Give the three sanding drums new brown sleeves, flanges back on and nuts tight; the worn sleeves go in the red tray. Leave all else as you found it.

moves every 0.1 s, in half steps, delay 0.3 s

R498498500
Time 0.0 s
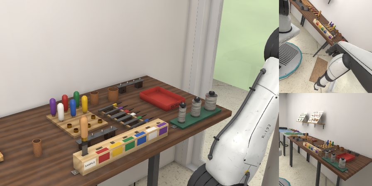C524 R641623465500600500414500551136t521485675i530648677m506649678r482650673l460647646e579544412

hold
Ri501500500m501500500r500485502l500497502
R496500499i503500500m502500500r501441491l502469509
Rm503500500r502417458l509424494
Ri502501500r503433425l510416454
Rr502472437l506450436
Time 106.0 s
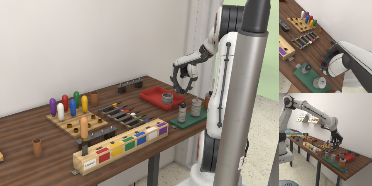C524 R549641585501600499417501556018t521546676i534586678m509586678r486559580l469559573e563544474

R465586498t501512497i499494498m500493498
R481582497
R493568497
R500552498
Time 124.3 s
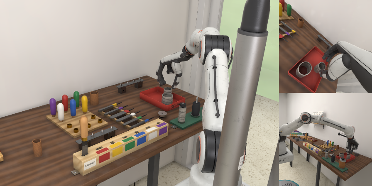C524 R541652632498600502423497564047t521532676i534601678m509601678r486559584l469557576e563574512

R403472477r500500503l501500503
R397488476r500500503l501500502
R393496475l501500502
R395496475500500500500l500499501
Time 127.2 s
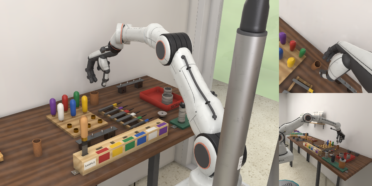C524 R454646615498600501423498564048t521532676i534601678m509601678r486557594l469555585e527571504

R479538497
R479554497
R487560496
R495552497
R502536500
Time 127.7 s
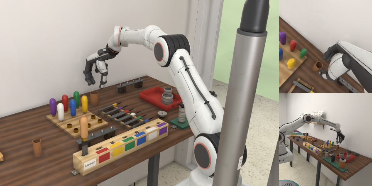C524 R451650615498600501423498564048t521532676i534601678m509601678r486557594l469555585e526573505

R502522500
R502508498
hold
hold
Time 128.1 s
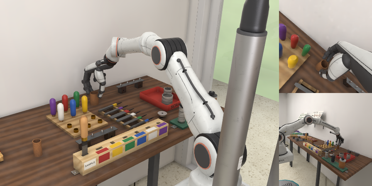C524 R449662615498600501423498564048t521532676i534601678m509601678r486557594l469555585e524577506

hold
hold
Rt501504500i500496500m500495500
hold
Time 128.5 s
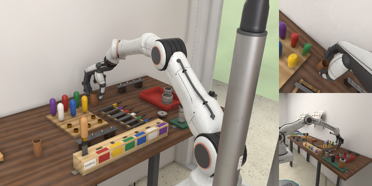C524 R449663615498600501423498564048t521532676i534601678m509601678r486557594l469555585e524577506

Ri500496500m500495500
Rt500502501i500496501m500495500
Rt500502500i500496500m500495500
Rt500503500i500495500m500495500
Rt500499500i500494500m501500500
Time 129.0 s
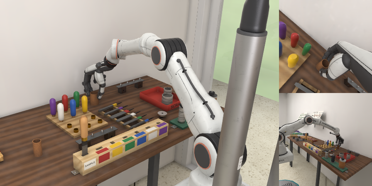C524 R449663615498600501423498564039t522536676i534597678m509596678r486557594l469555585e524577506

Rt500504499i500498499m500499499r500500499
Rt500508499i499498499m500497499r500501497l501501497
Rt501511498i499498499m500496499r500500496l501501496
R502492500t501507499m500497499r500500496l501501496
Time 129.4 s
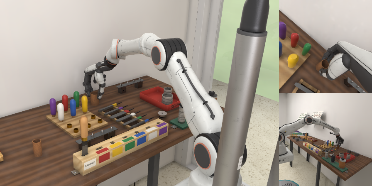C524 R449663615498600501423498564036t521535677i534592679m509593678r486557594l469555585e524577506

R502482500t500507499i500496499m500496499r500500496l501501496
R502466498r500500496
R499450496r500501496l500501497
R504430497t501508498i499496499r500501496l500501497
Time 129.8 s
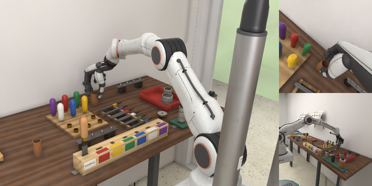C524 R449662615498600501423498564034t522537677i534593678m509592678r486557589l470556580e524577506

R508412497m500496498r499501496l500501497
R521404494t501509498r499501496l500501497
R535406490m500495498l500501497
R557420487500498500500t500510498i499495499r500502498
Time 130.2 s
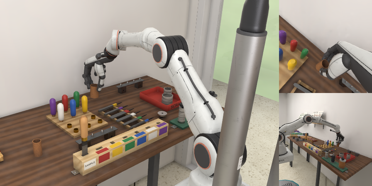C524 R450650615498600502423498564034t522537677i534593678m509592678r486558584l470558576e525574505

R576444481r500502498
R591468477498498500500
R599488476r499502499
R603498475498496498500
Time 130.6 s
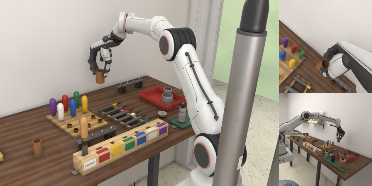C524 R459632613498600502423497563033t522538676i534593678m509592678r486559581l469559573e530566500

R605500475
R605500473
R603500473498498498500
R605500475498496498500
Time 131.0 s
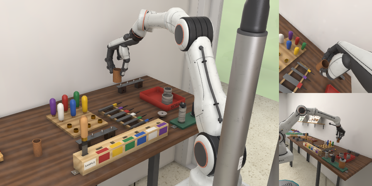C524 R480629607498600502421497562033t521538676i533593678m509592678r485561580l469559572e540556492

R605500475
R605502473498498498500
R603500473
R605500475498498498500
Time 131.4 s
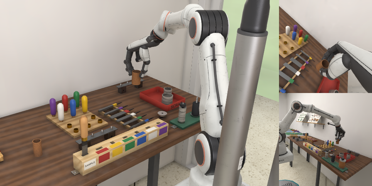C524 R503629602498600502420497560033t521538676i533593678m509592678r485561580l469559572e549549485

R605500475498496498500
R605500475
R605502473498498498500
R605500473500498498500
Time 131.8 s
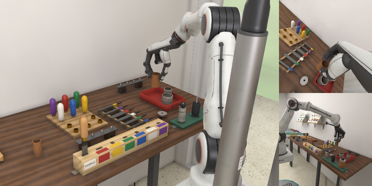C524 R525629596497600502420497559033t521538676i533593678m509592678r485561580l469559572e556546479

R603500475500496498500
R601502475
R593504477
R580508479498498498500
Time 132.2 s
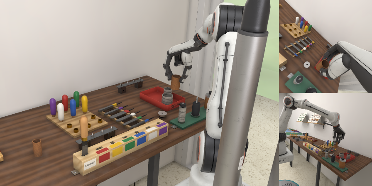C524 R547629590497600503418496558033t521538676i533593678m509592678r485561580l469559572e562544475

R564516483
R543520489
R521520494
R506514497
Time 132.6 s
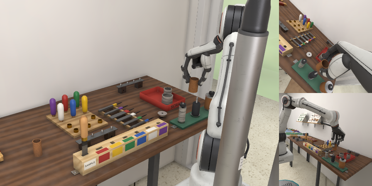C524 R566630586497600503417496556033t521538676i533593678m509592678r485561580l469559572e567544474

hold
hold
R500498498500500498500
hold
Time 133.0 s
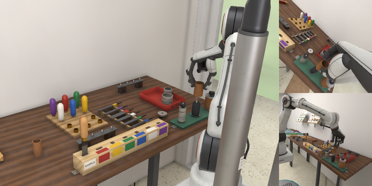C524 R570634585497600502417497556033t521538676i533593678m509592678r485561580l469559572e569545475

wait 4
R498498498
hold
hold
hold
R498508498
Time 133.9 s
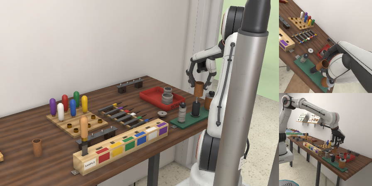C524 R570634585498600501417498556033t521538676i533593678m509592678r485561580l469559572e569545475

R498518498
R498530498
R498538498
R498536498
R500530498
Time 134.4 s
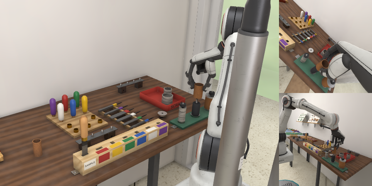C524 R570637585498600501417498556033t521538676i533593678m509592678r485561580l469559572e569545476

R500528498
R500530498
R500538498
R499546496
